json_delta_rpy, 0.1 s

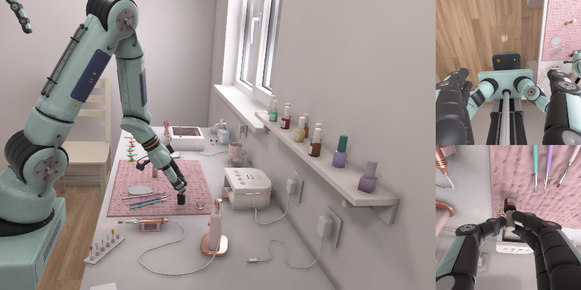R 288 -611 92, 6 -54 -84, 100 10 0, 8, tips 0 -14 176, 15 16 177, -15 16 177. L 366 -45 587, 0 0 -100, 0 -100 0, 152, tips 0 92 177, 15 -91 178, -15 -91 178. Camera -835 -503 629, 93 -19 -32, -18 -98 7

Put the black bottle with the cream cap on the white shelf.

{"right": {"position": {"x": -1.7, "y": -1.2, "z": 21.3}, "grip": 0.00}}
